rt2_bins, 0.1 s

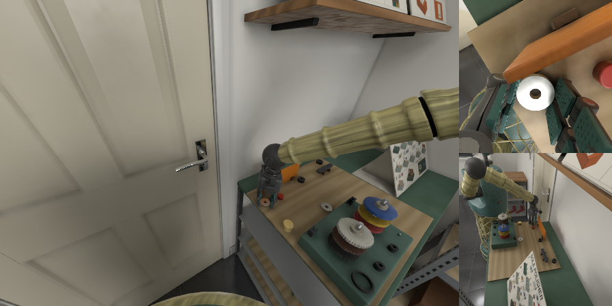R 569 148 32, 0 1 -100, 34 -94 -1, 39. Camera 125 47 561, 70 45 -56, 54 -84 0

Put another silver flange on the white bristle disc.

0 128 125 138 128 128 128 188
